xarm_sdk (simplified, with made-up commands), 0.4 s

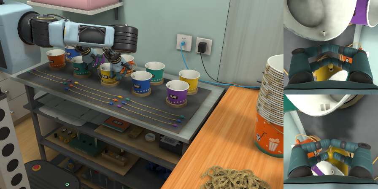R 511 -246 71, 50 10 -86, -87 8 -49, 0, tips 19 -7 108, 19 7 108, -19 12 109, -19 -12 109. L 517 -67 75, 53 2 -85, 84 -10 53, 0, tips 19 4 110, 19 -7 111, -19 -7 110, -19 7 110. Base. Camera -575 -1010 707, 75 44 -50, 51 -86 1
right.set_servo_cartesian([510.5, -246.4, 70.6, -150.1, 7.1, -90.9])
right.set_gripper_position(0)
right.move_thumb(18.6, -6.8, 107.9)
right.move_index(18.6, 6.9, 107.7)
right.move_middle(-18.6, 12.1, 109.5)
right.move_ring(-18.6, -12.2, 109.4)
left.set_servo_cartesian([517.3, -66.7, 75.5, 148.1, -3.9, 85.9])
left.set_gripper_position(0)
left.move_thumb(18.6, 3.6, 109.9)
left.move_index(18.6, -7.2, 111.4)
left.move_middle(-18.6, -6.6, 109.5)
left.move_ring(-18.6, 7.1, 109.6)
base.move(0.0, 0.0, 0.0)

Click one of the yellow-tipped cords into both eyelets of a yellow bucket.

right.set_servo_cartesian([510.6, -246.4, 70.4, -150.2, 7.1, -90.9])
right.move_thumb(18.6, -6.0, 107.5)
right.move_index(18.6, 6.2, 106.8)
right.move_middle(-18.6, 9.0, 108.1)
right.move_ring(-18.6, -8.9, 108.0)
left.set_servo_cartesian([519.3, -68.6, 75.7, 148.2, -4.0, 84.9])
left.move_thumb(18.6, 0.0, 106.7)
left.move_index(18.6, 1.1, 106.2)
left.move_middle(-18.6, -2.6, 106.4)
left.move_ring(-18.6, 2.2, 106.5)
base.move(0.0, -0.1, 0.0)
